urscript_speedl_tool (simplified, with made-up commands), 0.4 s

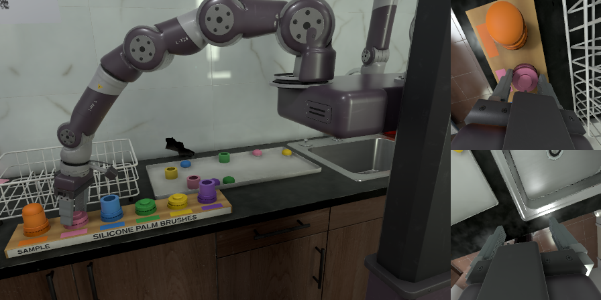R 470 251 1042, -2 99 13, 99 0 14, 94. L -404 401 706, -21 98 2, 11 0 99, 54. Base. Camera 451, -1 31 95, 100 2 0

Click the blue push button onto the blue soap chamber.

right: speedl(in_tool([0.000, 0.000, 0.000, 0.00, 0.00, 0.00]), a=5)
right: rq_move(0)
left: speedl(in_tool([0.001, 0.001, 0.001, 0.00, 0.00, 0.00]), a=5)
left: rq_move(71)
set_base([0.000, 0.000, 0.000])
